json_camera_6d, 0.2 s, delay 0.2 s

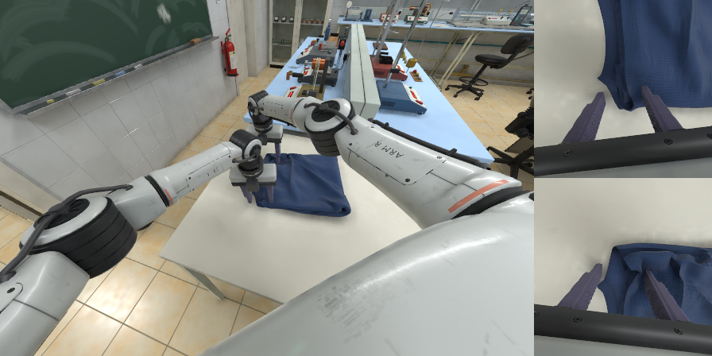R 7 -77 761, 11 61 78, 97 11 -22, 72. L -23 73 626, 11 58 81, 99 -2 -11, 64. Base. Head -25 48. Camera 1331, 0 -67 -74
{"right": {"position": [0.007, -0.077, 0.761], "rotation": [0.223, -0.783, 0.581, 0.969, 0.111, -0.222], "gripper": 0.072}, "left": {"position": [-0.023, 0.073, 0.626], "rotation": [0.047, -0.816, 0.576, 0.993, -0.024, -0.115], "gripper": 0.064}, "base": [0.000, 0.000, 0.000], "head": [-0.438, 0.837]}

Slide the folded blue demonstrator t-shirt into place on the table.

{"right": {"position": [0.012, -0.074, 0.764], "rotation": [0.223, -0.784, 0.579, 0.968, 0.105, -0.229], "gripper": 0.057}, "left": {"position": [-0.019, 0.075, 0.627], "rotation": [0.054, -0.818, 0.573, 0.991, -0.025, -0.129], "gripper": 0.050}, "base": [0.000, 0.000, -0.001], "head": [-0.438, 0.837]}
